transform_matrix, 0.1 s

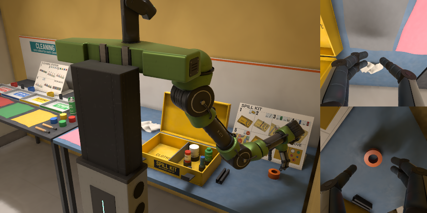R 618 -457 906, 0 0 -100, -61 -79 0, 78, tips 0 -48 146, 12 47 147, -12 47 147. L 480 444 1042, 18 0 -98, 0 100 0, 26, tips 0 22 146, 12 -21 147, -12 -21 147. Base. Camera -759 -637 1736, 78 51 -38, 54 -84 -1
right matrix: 0.790 -0.613 -0.001 0.618 -0.613 -0.790 0.002 -0.457 -0.002 -0.001 -1.000 0.906; gripper: 0.078; thumb: 0.000 -0.048 0.146; index: 0.012 0.047 0.147; middle: -0.012 0.047 0.147
left matrix: -0.984 -0.003 0.177 0.480 -0.003 1.000 0.003 0.444 -0.177 0.002 -0.984 1.042; gripper: 0.026; thumb: 0.000 0.022 0.146; index: 0.012 -0.021 0.147; middle: -0.012 -0.021 0.147
base: 0.000 0.000 0.000

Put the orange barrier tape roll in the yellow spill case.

right matrix: 0.790 -0.613 -0.001 0.618 -0.613 -0.790 0.002 -0.454 -0.002 -0.001 -1.000 0.881; gripper: 0.079; thumb: 0.000 -0.049 0.145; index: 0.012 0.047 0.146
left gripper: 0.027
